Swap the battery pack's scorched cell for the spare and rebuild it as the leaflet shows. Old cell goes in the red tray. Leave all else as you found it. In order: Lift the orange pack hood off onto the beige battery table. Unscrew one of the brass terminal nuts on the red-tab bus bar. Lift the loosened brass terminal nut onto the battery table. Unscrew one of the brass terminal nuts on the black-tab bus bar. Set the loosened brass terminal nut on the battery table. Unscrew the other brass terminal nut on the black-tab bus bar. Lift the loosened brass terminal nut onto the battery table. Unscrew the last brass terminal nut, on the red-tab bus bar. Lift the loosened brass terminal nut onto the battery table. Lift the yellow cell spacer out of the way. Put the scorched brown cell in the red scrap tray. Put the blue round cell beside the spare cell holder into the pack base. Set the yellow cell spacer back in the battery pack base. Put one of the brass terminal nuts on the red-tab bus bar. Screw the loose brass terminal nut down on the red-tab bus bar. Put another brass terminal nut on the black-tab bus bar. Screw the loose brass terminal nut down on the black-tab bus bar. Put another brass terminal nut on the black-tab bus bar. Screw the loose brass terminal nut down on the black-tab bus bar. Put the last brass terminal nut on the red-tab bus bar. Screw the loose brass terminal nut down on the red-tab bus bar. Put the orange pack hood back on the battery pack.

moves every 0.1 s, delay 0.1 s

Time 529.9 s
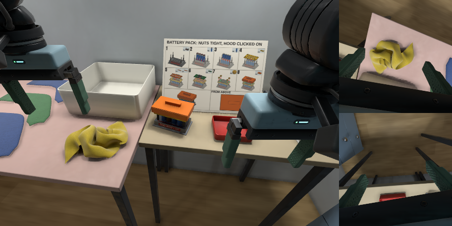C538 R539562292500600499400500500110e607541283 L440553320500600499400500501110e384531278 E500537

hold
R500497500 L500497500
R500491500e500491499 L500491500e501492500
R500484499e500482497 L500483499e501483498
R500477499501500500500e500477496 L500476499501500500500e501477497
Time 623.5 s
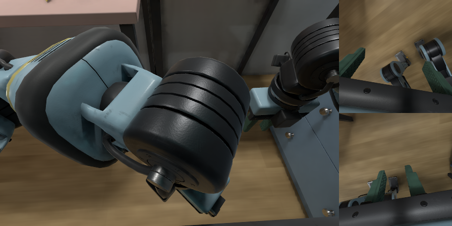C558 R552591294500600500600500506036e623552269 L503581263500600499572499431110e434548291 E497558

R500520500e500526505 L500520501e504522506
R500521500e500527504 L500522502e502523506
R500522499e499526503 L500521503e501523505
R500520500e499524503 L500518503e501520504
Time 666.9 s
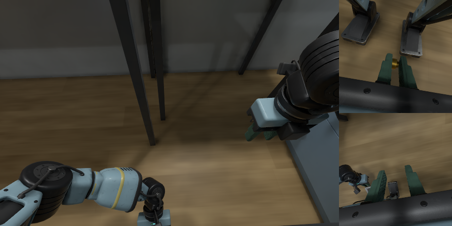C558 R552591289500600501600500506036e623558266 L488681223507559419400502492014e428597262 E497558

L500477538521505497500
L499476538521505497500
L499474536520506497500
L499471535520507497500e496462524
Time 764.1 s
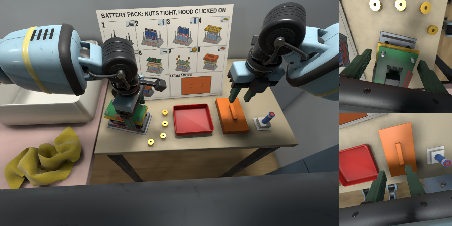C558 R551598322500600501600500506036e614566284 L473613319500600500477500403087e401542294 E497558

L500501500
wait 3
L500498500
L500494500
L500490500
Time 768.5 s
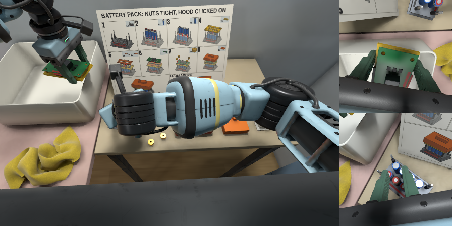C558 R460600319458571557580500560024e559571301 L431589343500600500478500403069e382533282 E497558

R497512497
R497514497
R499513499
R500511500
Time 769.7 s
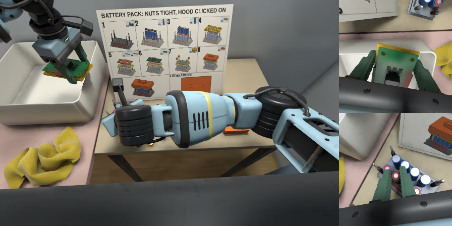C558 R459609318458571557580500559017e558576299 L431589343500600500478500403069e382533282 E497558

hold
hold
R500497499
R500493499
R500486500e500491504
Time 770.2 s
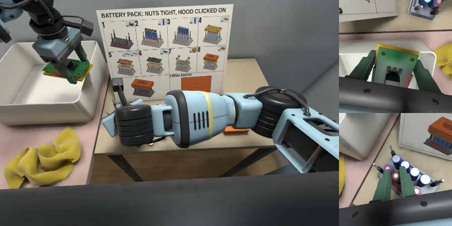C558 R459608318458571557581500559017e558576299 L431589343500600500478500403069e382533282 E497558

R500481500e499488506
R500474500e498486506
R500467500e497483506
R503463500500498499500e499479507
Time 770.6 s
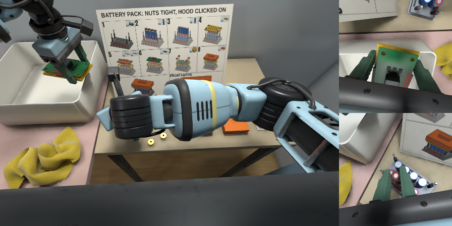C558 R459598318458571557580500559017e557572301 L431589343500600500478500403069e382533282 E497558

R509467499499496495500
R526479501496490487500
R542492501494483480500
R553501502492478476500
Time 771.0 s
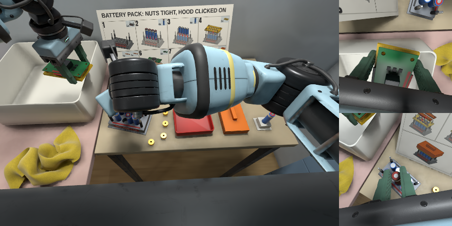C558 R467587318462578550573492568017e560562304 L431589343500600500478500403069e383533282 E497558

R558504502491476475500
R559504501489474476500
R559504501488473477500
R559504501486472479500
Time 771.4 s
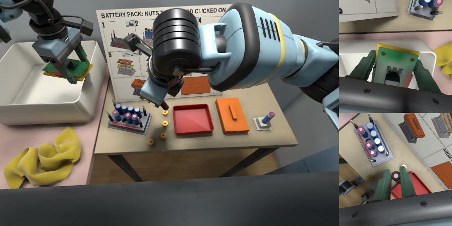C558 R492588319479594526537483591017e577553305 L431589343500600500478500403069e382533282 E497558

R557506501485472481500
R547514501487477485500
R534523501491484490500
R519527500495491494500
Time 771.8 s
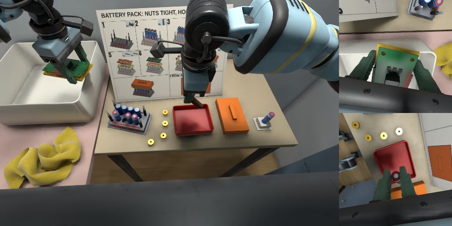C558 R513593319497600503498497600017e589549302 L431589343500600500478500403069e382533282 E497558

R506525500
R501515500
R500505500
hold
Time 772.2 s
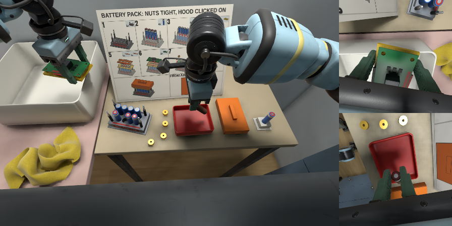C558 R516601319500600500493500600017e591553301 L431589343500600500478500403069e382533282 E497558

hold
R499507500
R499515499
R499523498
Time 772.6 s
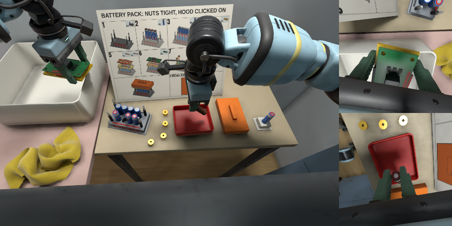C558 R516603319500600500493500600017e591554301 L431589343500600500478500403069e382533282 E497558

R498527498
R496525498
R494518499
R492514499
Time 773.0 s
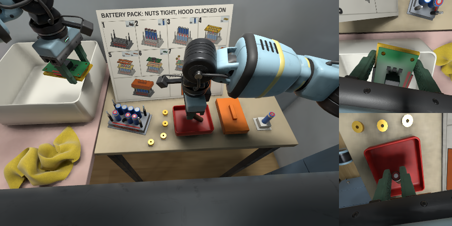C558 R515614318500600500493500600017e590559300 L431589343500600500478500403069e382533282 E497558

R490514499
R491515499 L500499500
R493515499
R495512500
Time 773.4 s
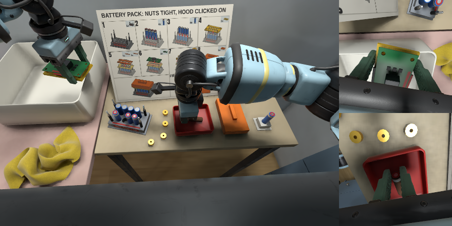C558 R511620318500600500493500600018e586563300 L431589343500600500478500403069e382533282 E497558

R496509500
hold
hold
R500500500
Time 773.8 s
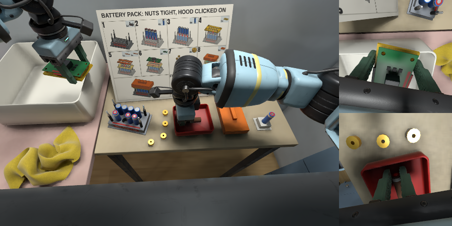C558 R509623318500600500493500600017e585565300 L431589343500600500478500403069e382533282 E497558

hold
R500500500500500500514
R500500500500500500507
hold
hold
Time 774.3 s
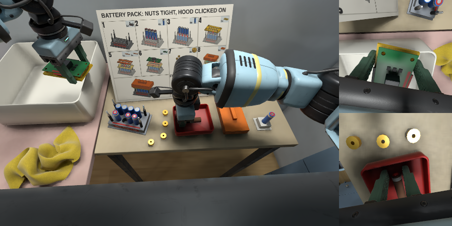C558 R509623318500600500493500600024e585565300 L431589343500600500478500403069e382533282 E497558

R500500500500500500506
R500497500
R500493499
R500482499
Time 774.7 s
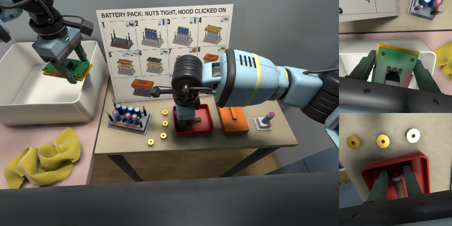C558 R509622318500600500493500600030e584565300 L431589343500600500478500403069e382533282 E497558

R501471500
R501460500
R503456500500500502500
R516465500499499505500
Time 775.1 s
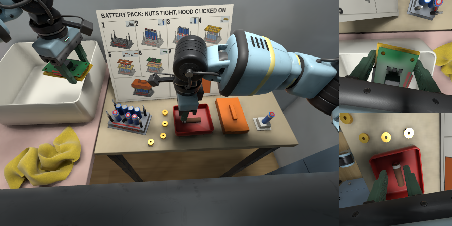C558 R510608318500600500493500600030e585559302 L431589343500600500478500403069e382533282 E497558

R531478499498498509500
R542489499497498513500e556498475
R548495500497498515505
R550497500498498515500
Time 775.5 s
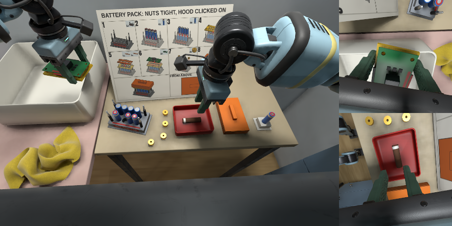C558 R524599318484599497491501600030e601555296 L431589343500600500478500403069e382533282 E497558

R551498499498498515500
R551498499497498516497
R551498500497498516500
R551497500498498515500
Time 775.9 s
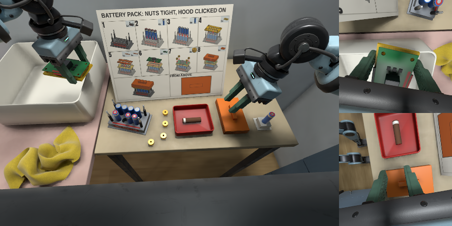C558 R546598317462592493487502599032e625556276 L431589343500600500478500403069e382533282 E497558

R551496500499498515500
R551496500499498516500
R550498500498498515500
R546502500498498514505
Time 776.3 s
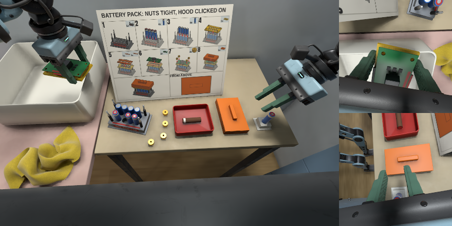C558 R568597317441580490485501599032e638553257 L431589343500600500478500403069e382533282 E497558

R538506500499498512500
R523512499499499507497
R509515500
R502511500500499500500
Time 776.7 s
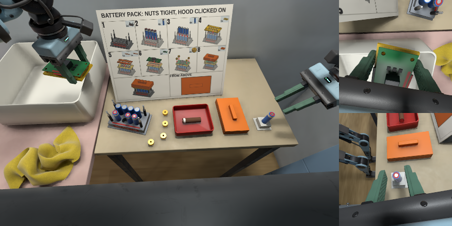C558 R582600317430571488483500599034e640552250 L431589343500600500478500403069e382533282 E497558

hold
R500500500500500500500
hold
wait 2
R496504498500500500494
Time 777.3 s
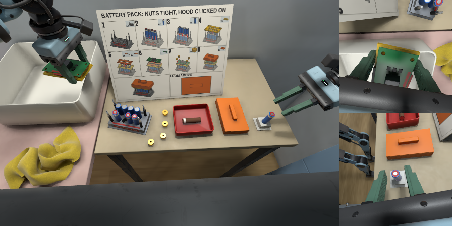C558 R582602317430571488482500598034e640553250 L431589343500600500478500403069e382533282 E497558

R493509496
R493513495
R495514497e500500501
R497512499
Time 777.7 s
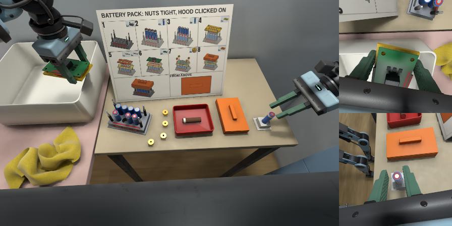C558 R580606316430571487482500598028e640554250 L431589343500600500478500403069e382533282 E497558

R499508500
hold
hold
R501500500500500500482
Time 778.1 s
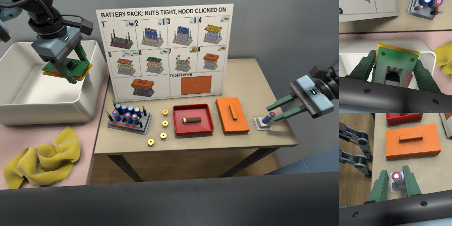C558 R579609315430571487482500598028e640554250 L431589343500600500478500403069e382533282 E497558

hold
hold
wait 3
R500496500
R500492500
